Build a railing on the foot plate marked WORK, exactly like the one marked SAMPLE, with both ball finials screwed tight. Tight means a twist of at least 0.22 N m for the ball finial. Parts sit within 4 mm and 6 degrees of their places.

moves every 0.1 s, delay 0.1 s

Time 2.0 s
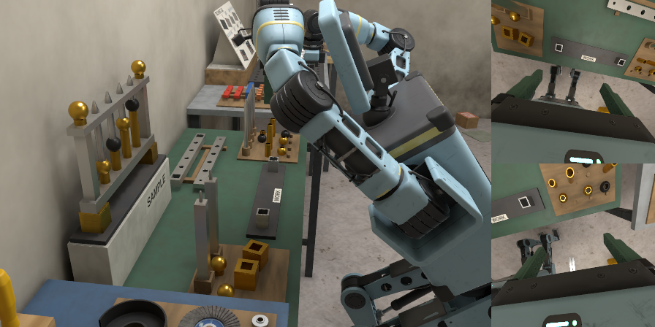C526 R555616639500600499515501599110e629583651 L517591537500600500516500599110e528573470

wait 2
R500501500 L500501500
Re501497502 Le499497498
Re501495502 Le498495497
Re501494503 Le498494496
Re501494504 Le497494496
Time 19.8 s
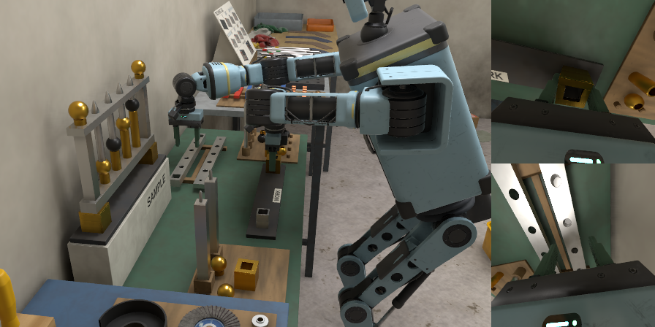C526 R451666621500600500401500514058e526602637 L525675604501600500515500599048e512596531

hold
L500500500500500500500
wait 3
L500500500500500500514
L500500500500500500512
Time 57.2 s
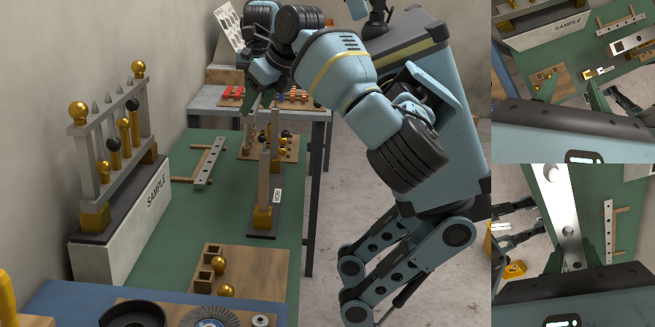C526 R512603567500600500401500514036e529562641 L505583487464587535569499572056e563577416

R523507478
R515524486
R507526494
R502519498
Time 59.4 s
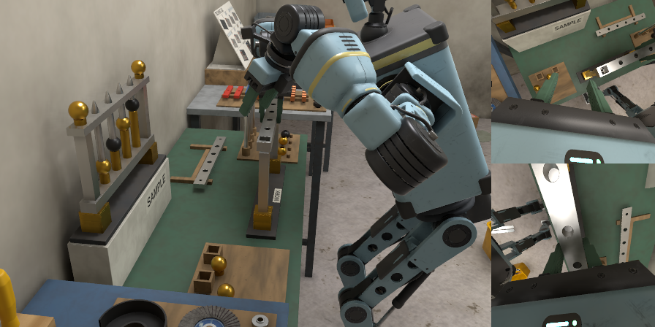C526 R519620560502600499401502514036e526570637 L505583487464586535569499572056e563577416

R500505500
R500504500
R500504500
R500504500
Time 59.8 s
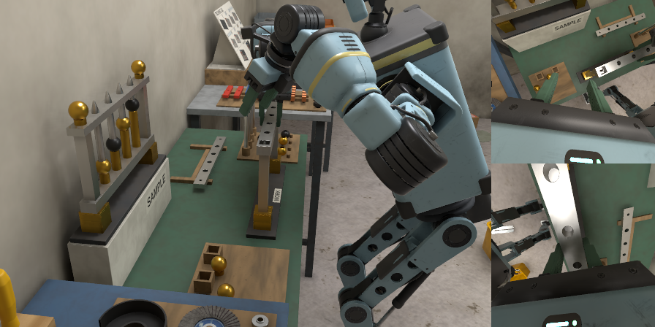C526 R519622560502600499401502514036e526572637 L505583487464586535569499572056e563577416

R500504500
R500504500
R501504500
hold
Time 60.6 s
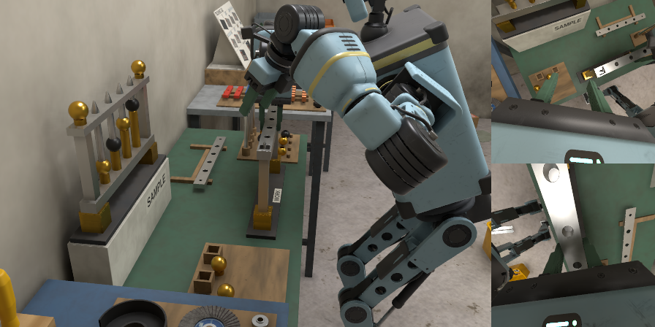C526 R519626560502600499401502514036e526573638 L505583487464586535569499572056e563577416

R500525500e499512503
R500529500e498515500
R500532500e498518500
R500533500e498519500
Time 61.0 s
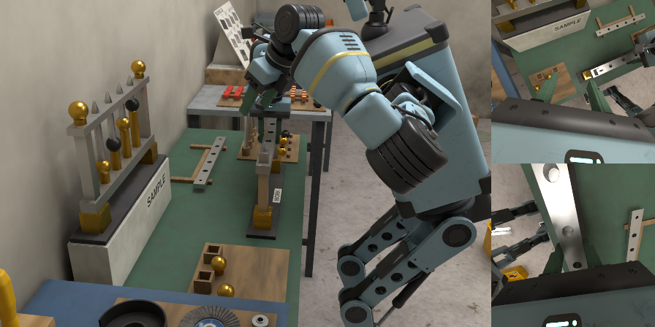C526 R519639560502600499401502514036e525581638 L505583487464587535569499572056e563578416

R499530500499500501500e500516501
R499532500e500518500
R499532500e500517499
R499532500e500518498
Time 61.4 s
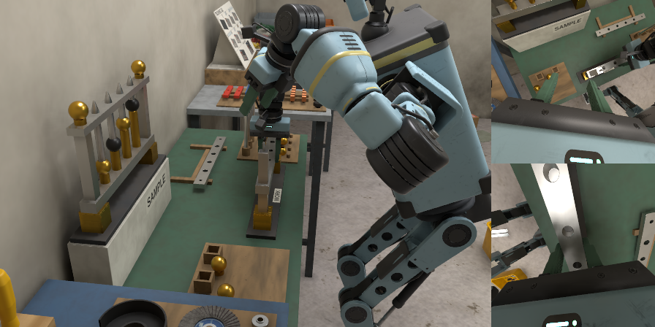C526 R519654560501600498401502515036e525588638 L505583487464586535569500572056e564577416

R499526500e500514498
R498520500e500511498
R498515500e500507498
R498510500
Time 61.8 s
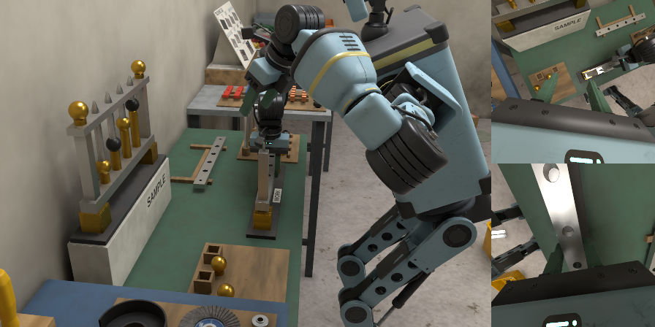C526 R519664560502600498401502515036e525594637 L505583487464586535569500572056e563577416

R498505500
hold
hold
R500499500500500500500
hold
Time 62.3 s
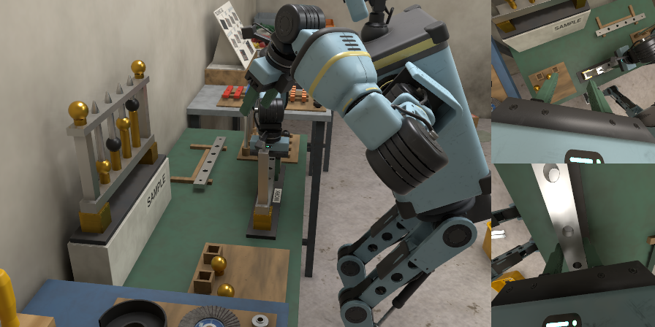C526 R519665560501600498401502514036e525594637 L505583487464586535569499572056e563577416

hold
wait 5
R500500500500500500514
R500500500500500500512
hold
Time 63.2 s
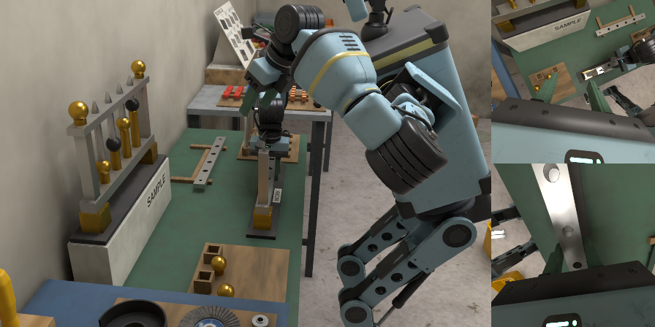C526 R519665560501600498401502514048e525594637 L505583487464586535569499572056e563577416

hold
R500498500
R499492500
R499486500
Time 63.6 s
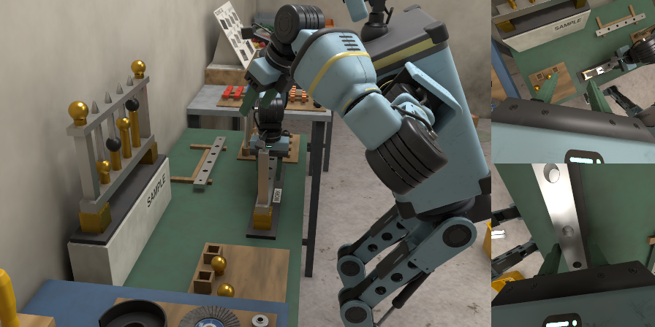C526 R519664560501600498401502514048e525594637 L505583487464586535569499572056e563577416

R499483501500501500500
R499481503500503500500
R498476509500508500500
R496472516500513500500
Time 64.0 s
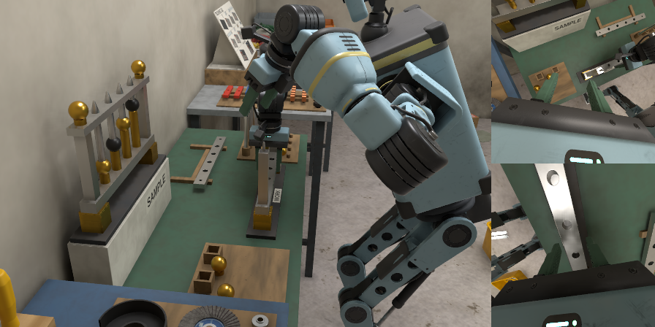C526 R518655562501600498402501520048e525589639 L505583487464586535569499572056e563577416

R495476524500517500500
R493482531500518500503e509487529
R493485533500518500500e511488530
R493485533500518500496e513490531
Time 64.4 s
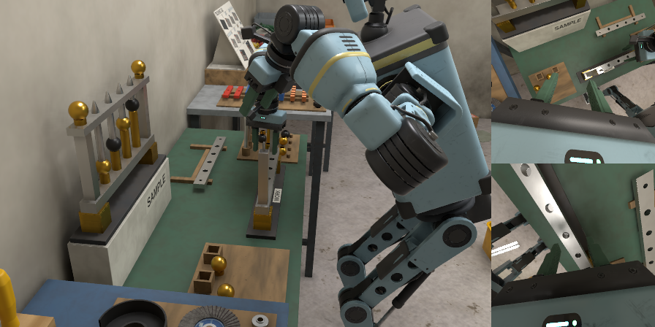C526 R515646574501600498411501545051e529583651 L505583487464586535569499572056e563577416

R493485533500518500500e514491530
R492485533500518500500
R492485533501518500500
R492485533501518500500
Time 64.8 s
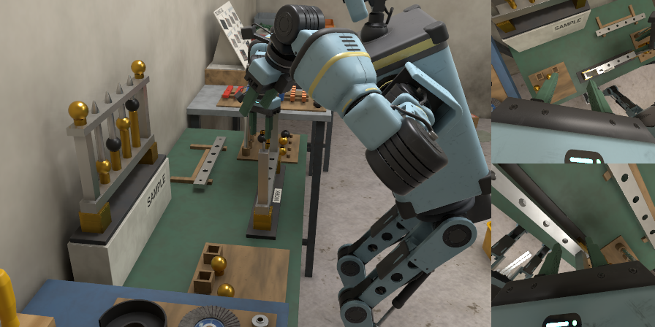C526 R512639589500600498427501568046e535580664 L505583487464586535569499572056e563577416

R493485533500518500500
R493485534500519500503
R493485533500519500500
R493485533500518500494e518490519
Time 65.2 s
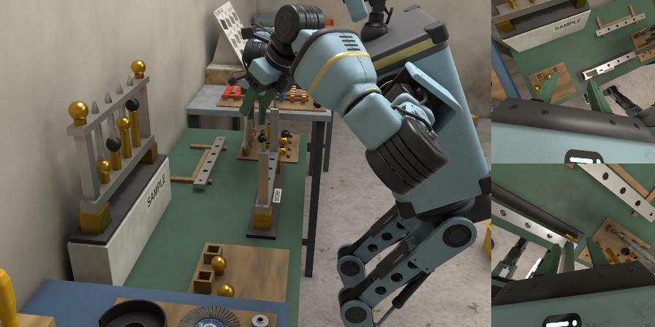C526 R509632604500600498449501586049e543577674 L505583487464586535569499572056e563577416

R492485533501518500500
R492485533501518500500
R493485533500518500500
R493485533500518500500
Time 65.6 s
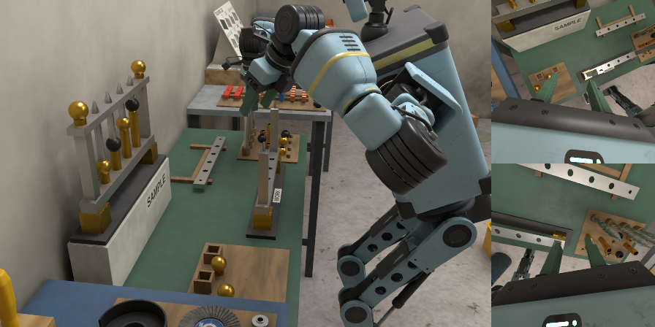C526 R505626619500600499475501597043e551574682 L505583487464586535569499572056e563577416

R492485533500518500500
R492487532500518500500
R493494529500518500500
R495502525501516500500e509500507
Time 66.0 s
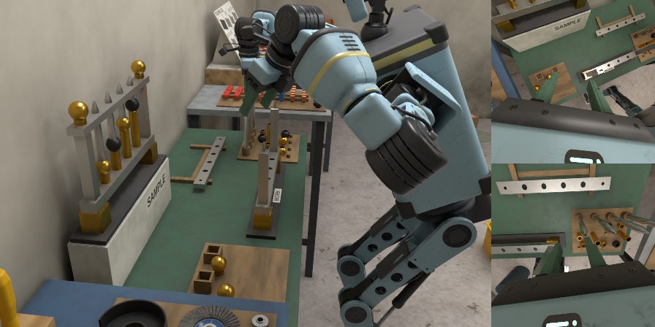C526 R502621632500600499502501600043e557574687 L505583487464586535569499572056e563577416

R497511515501512500500e506501505
R498514506500507500500
R499509501500503500500
hold
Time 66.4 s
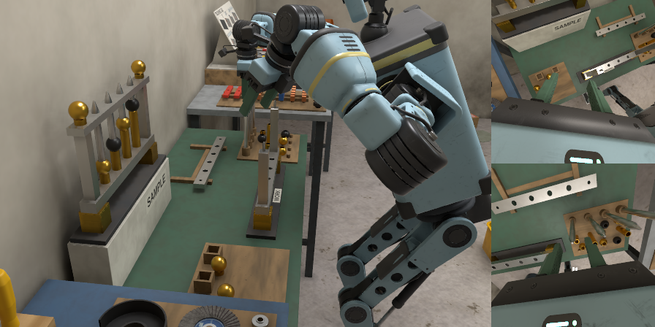C526 R501625637500600499515501599043e559575688 L505583487464586535569499572056e563578416

R500500500
hold
R500502500
R501509500
R501516499
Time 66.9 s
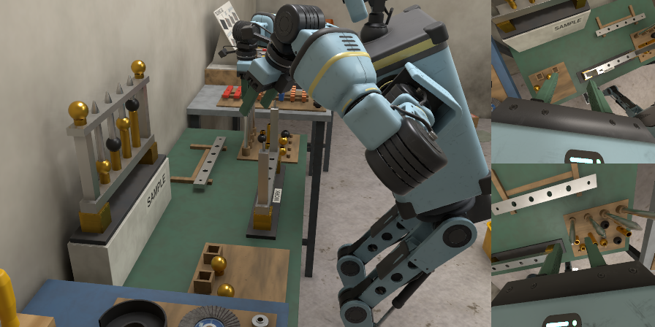C526 R501626637500600499515501599043e559576688 L505583487464586535569499572056e563578416

R501523499499500499500
R501528499
R500529500
R500527499500499500500
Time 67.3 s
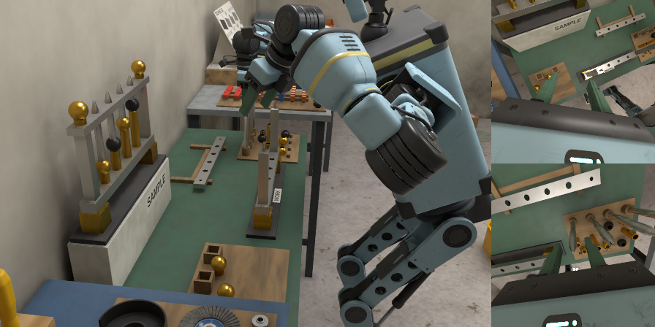C526 R501637636501600499515501599043e559581689 L505583487464586535569499572056e563578416

R500523500
R500517500e501504501
R500509500
hold
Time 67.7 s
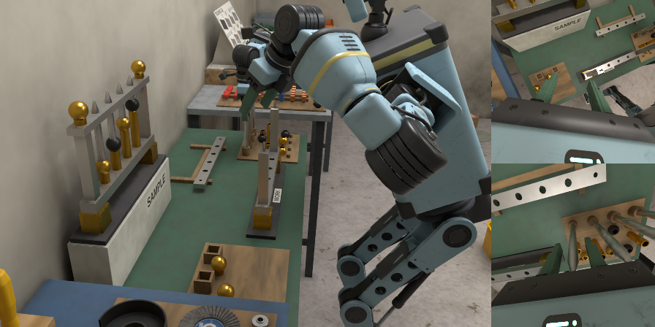C526 R501646636501600499514501599043e558583688 L505583487464586535569500572056e563577416

hold
R500500500500500500460
R500500500500500500460
R500500500500500500460
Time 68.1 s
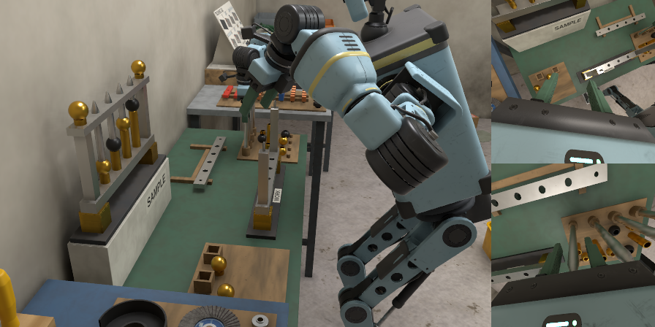C526 R501646636501600499514501599034e558583688 L505583487464586535569499572056e563577416

hold
hold
hold
R500498500
R500491500
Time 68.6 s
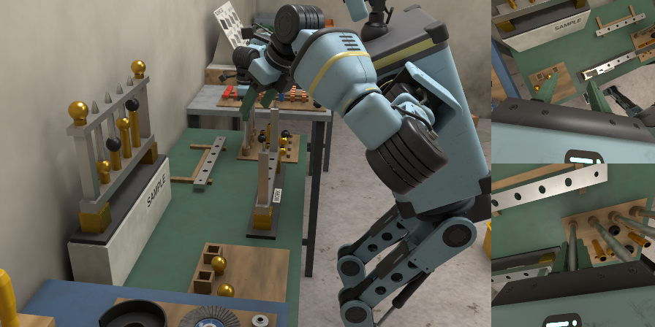C526 R502646636501600499514501599016e558583688 L505583487464586535569499572056e563577416

R500481500
R500471500
R500465498
R500469488
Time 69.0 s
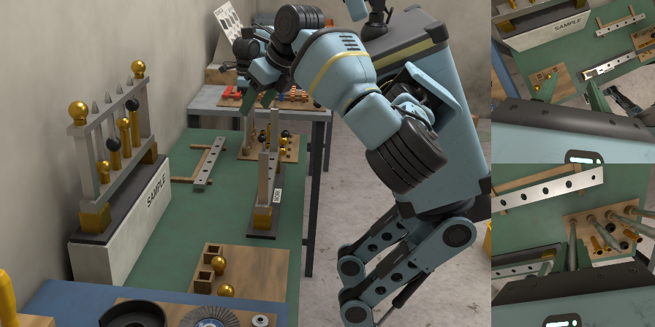C526 R501634636501600499514501599016e559579688 L505583487464586535569499572056e563577416

R498478476e486487488
R497487462500500500500e478489481
R496493451e471491473
R496496447e470494470
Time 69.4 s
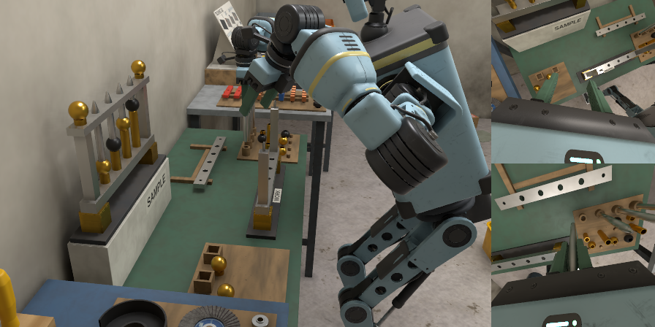C526 R500628620501600499514501599016e549575680 L505583487464587535569499572056e563578416

R496496447e471493467
R497497447
R497496447
R498496447500500501500
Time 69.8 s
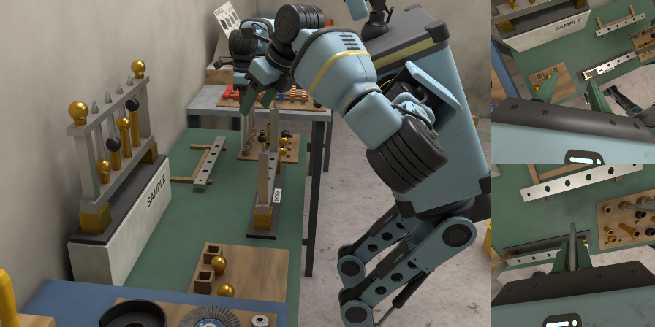C526 R499626597501600499514501599016e537572664 L505583487464587535569500572056e564577416

R500496447e479493459
R503496447e482493458
R506496448e485495459
R510496448e488494459
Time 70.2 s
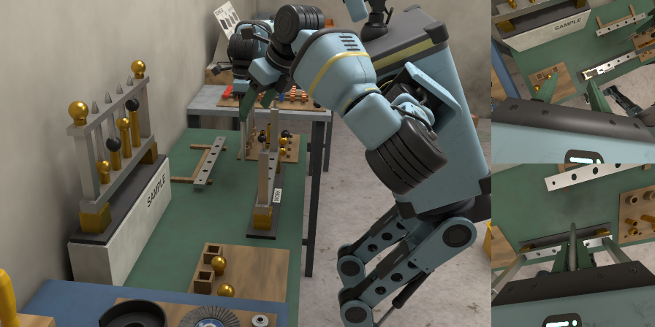C526 R500624574501600499514501599016e529570646 L505583487464586535569500572056e563577416

R512497448
R515497449
R518496451
R521496453
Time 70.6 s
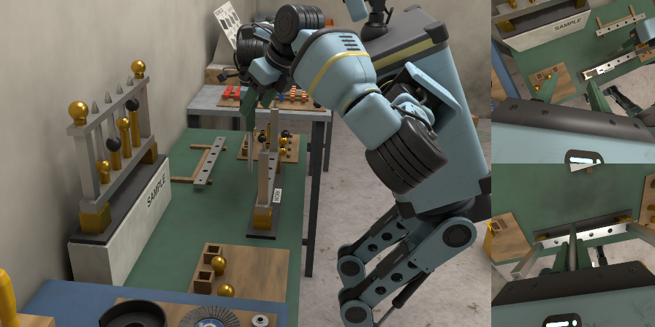C526 R508623549501600499514501599016e525568627 L505583487464586535569499572056e563577416

R521497458e501494464
R517498469
R512499481
R506499491
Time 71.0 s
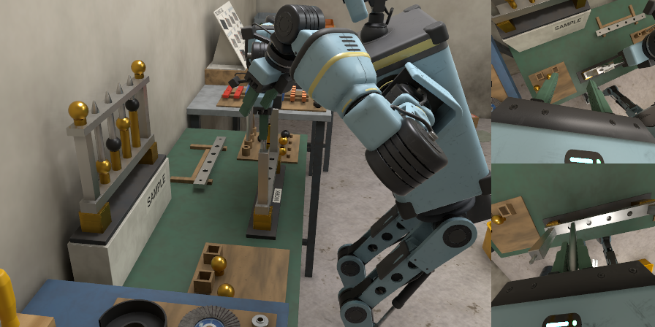C526 R514622537501600499514501599016e525567614 L505583487464586535569499572056e563577416

hold
hold
hold
R500502500
R501504499
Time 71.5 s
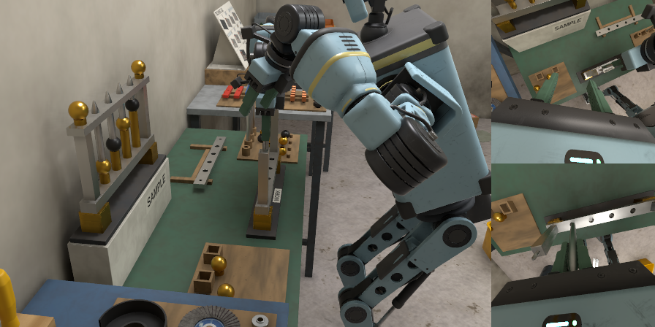C526 R515622536501600499514501599016e525567613 L505583487464586535569499572056e563577416

R501505498
R501505498
R501505498
R501505498
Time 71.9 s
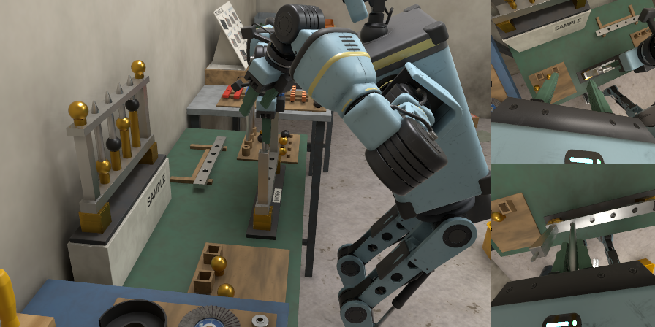C526 R515624535501600499514501599016e525568613 L505583487464586535569499572056e563577416

R500505499
R500505500
R500505500
R500506500
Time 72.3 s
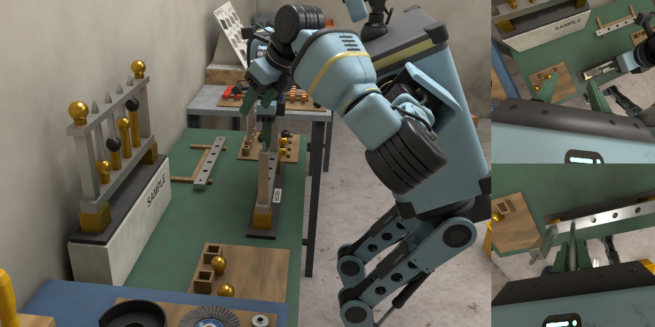C526 R515626535501600499514501599016e525569612 L505583487464586535569499572056e563577416

R500506500500500501500
R500505500
R499505500
R499505500
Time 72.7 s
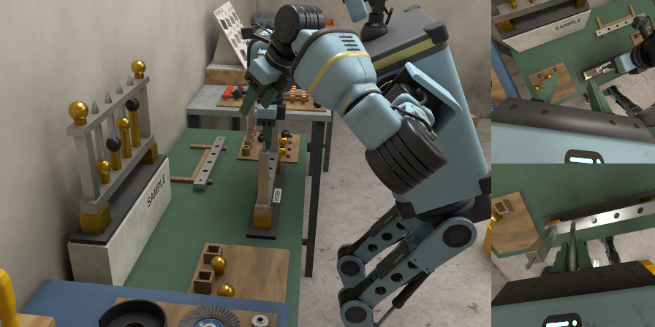C526 R515629535501600499514501599016e525571612 L505583487464586535569499572056e563577416

R499506500
R500506500
R500506500
R500506500
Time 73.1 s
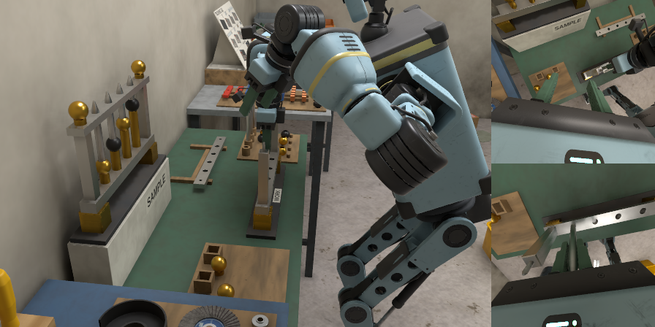C526 R515631535501600498514501599016e524572612 L505583487464586535569499572056e563577416

hold
R499500500
hold
hold
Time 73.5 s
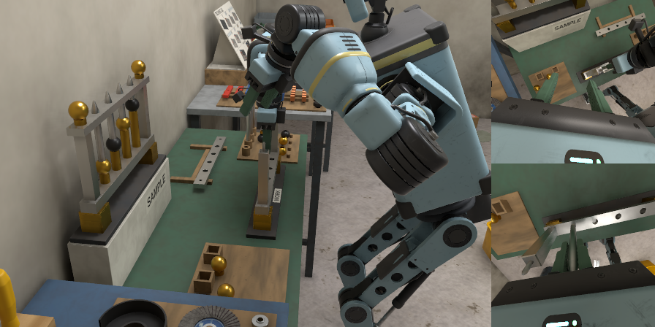C526 R515631535501600499514501599016e524572612 L505583487464586535569499572056e563578416

hold
hold
hold
R500500500500500500514
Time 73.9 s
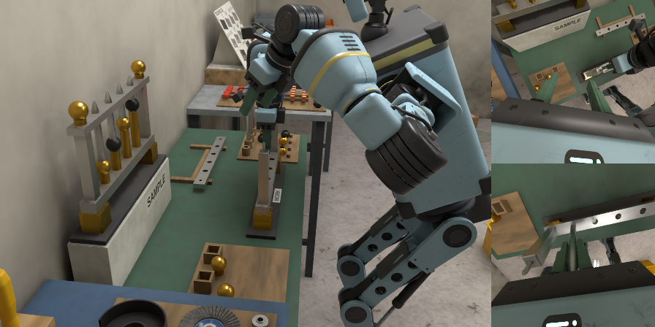C526 R515631535501600499514501599016e524572612 L505583487464586535569499572056e563577416

R500500500500500500512
hold
hold
R500498500
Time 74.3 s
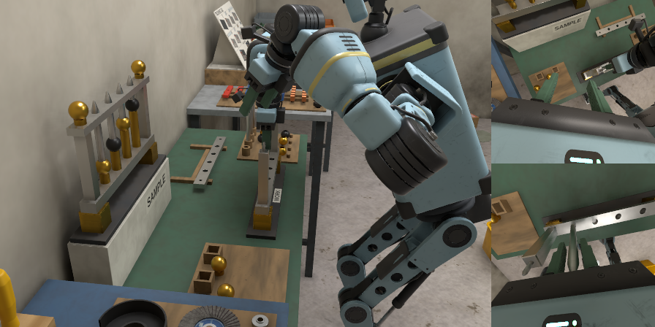C526 R515631535501600499514501599028e524572612 L505583487464586535569499572056e563577416

R500491500
R500481500
R500469500
R501463500
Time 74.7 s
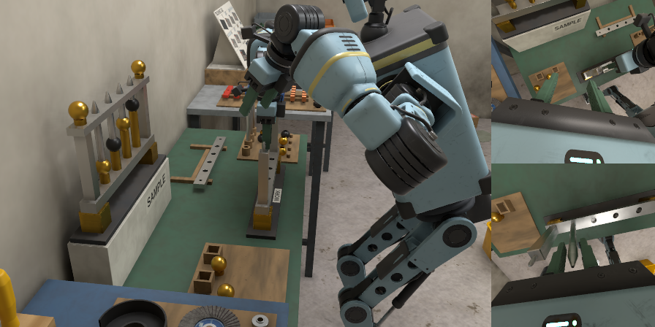C526 R515623535501600498514501599028e525568612 L505583487464586535569499572056e563577416

R501468500
R500474502
R500477506e504485504
R499480515500500500505
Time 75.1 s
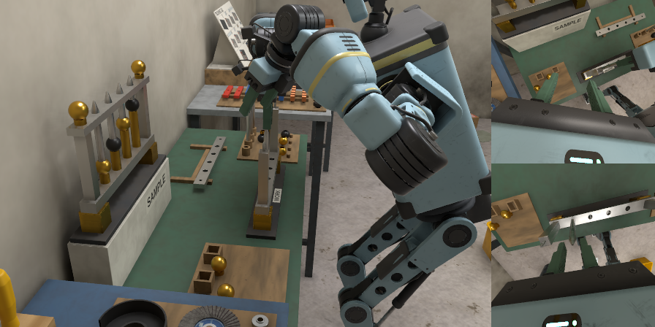C526 R515610536501600498514501599028e527561613 L505583487464586535569499572056e563577416

R497490530
R496500542
R495505549
R495508551501500500500
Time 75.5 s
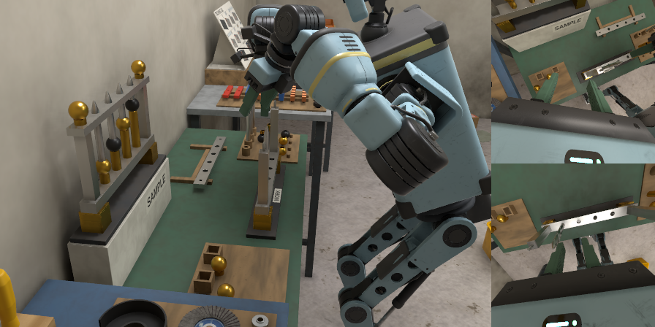C526 R514608553500600498514502599033e527562629 L505583487464586535569499572056e563577416

R495509551e507506547
R495509550e510506546
R495508551e513508546
R495509551501500500505e515510544
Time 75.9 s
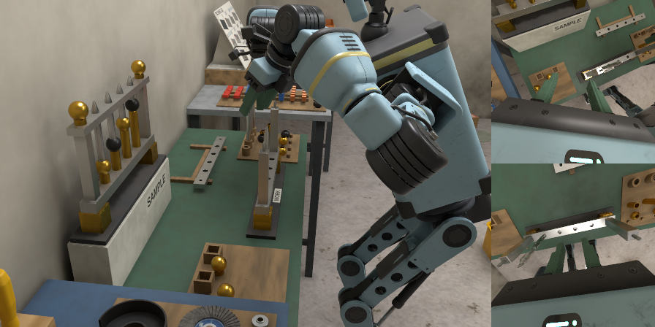C526 R511612575500600499514501599033e531565650 L505583487464586535569499572056e563577416

R495509551e517510541
R495508550e520509540
R495509550e522510539
R495509551e524511536
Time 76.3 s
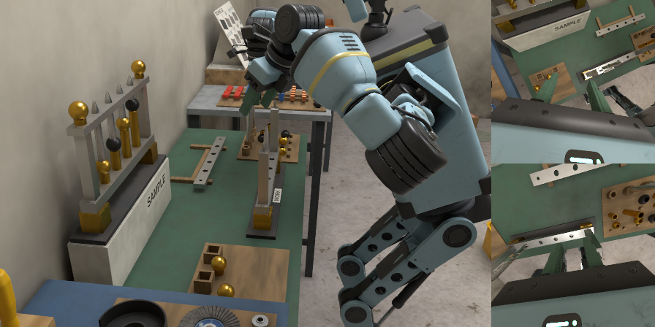C526 R509616598500600499514501599038e540570668 L505583487464586535569499572056e563577416

R495508551e527510535
R495509551500501499504e526510530
R495508550e528509529
R495509550501500500500
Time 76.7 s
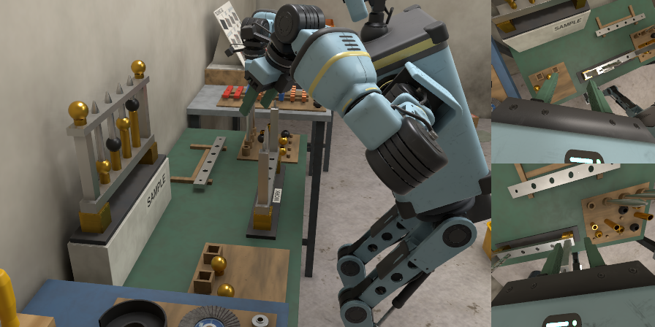C526 R507620620500600499515501599042e552574683 L505583487464586535569499572056e563577416

R495509550
R495508550
R495508549
R496507544
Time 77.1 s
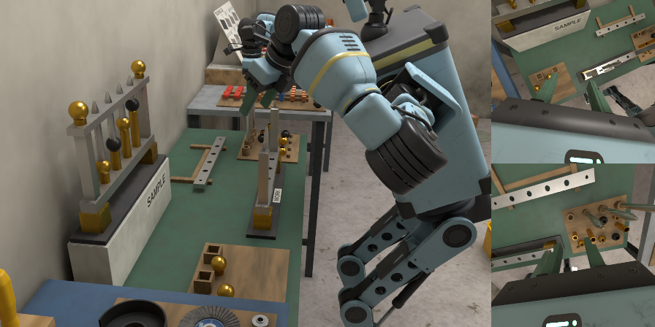C526 R505624642500600500514500599042e564579692 L505583487464586535569499572056e563577416

R497505532
R498504520e508499504
R499502509
hold
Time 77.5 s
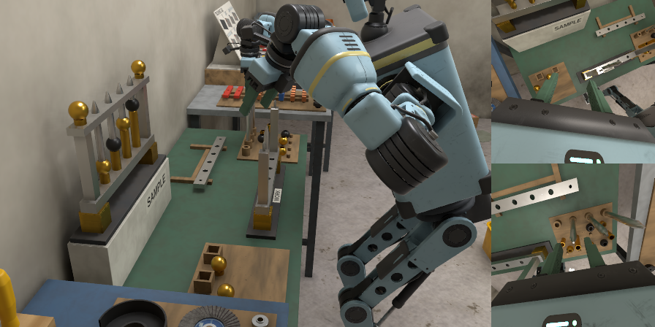C526 R504626652499600500514500599042e568579694 L505583487464586535569500572056e563577416

hold
hold
R499507499500500499500
R499515499499500499500
R499523500
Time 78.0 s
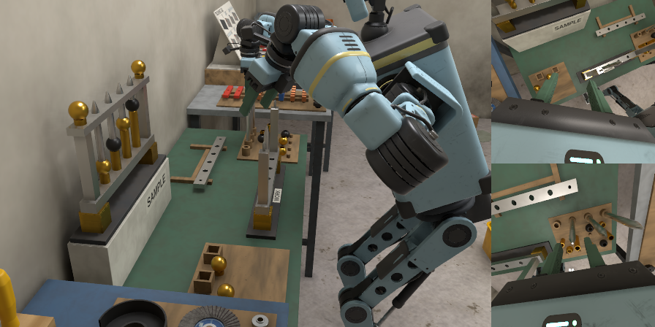C526 R504628652500600500514500599042e568581694 L505583487464586535569499572056e563577416

R499526500
R500528500
R500527500
R500523499
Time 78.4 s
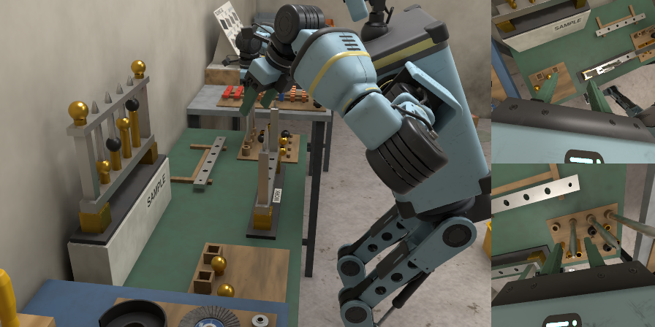C526 R503640652500600499514501599042e568585694 L505583487464586535569499572056e563577416

R500517499
R500509500
R500503500
R500500500
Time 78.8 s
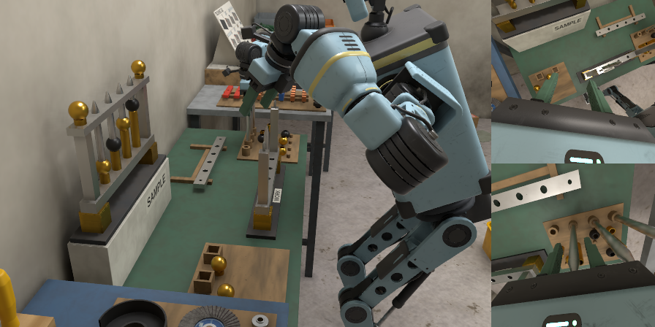C526 R504646652500600499514501599042e568587694 L505583487464586535569499572056e563577416

R500500500500500499460
R500500500500500499460
R500500500500500500468
hold
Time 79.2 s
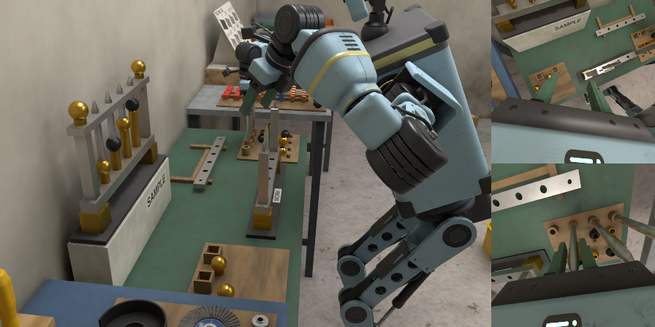C526 R504646652501600499514501599016e568587694 L505583487464586535569499572056e563577416

R500498500
R500491500
R500482500e500490500
R500471500
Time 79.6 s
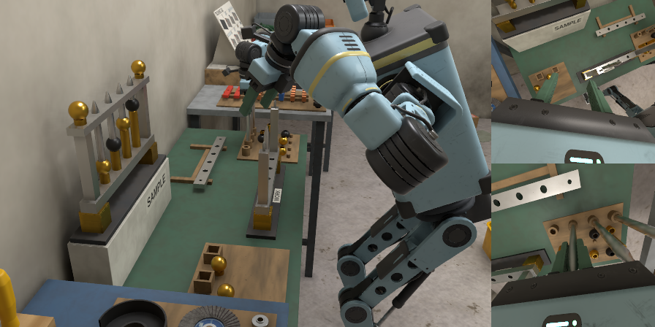C526 R504643652501600499514501599016e568585694 L505583487464586535569499572056e563577416

R500462499
R501460494
R502464486
R504476470
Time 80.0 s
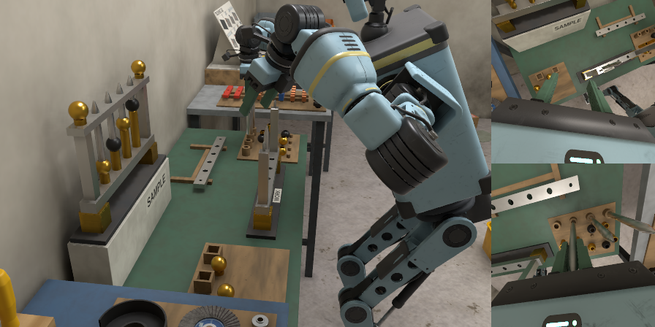C526 R504627650501600499514501599016e566580693 L505583487464586535569499572056e563577416

R506487455e480489487
R506495449e476489483
R506498448
R506501447
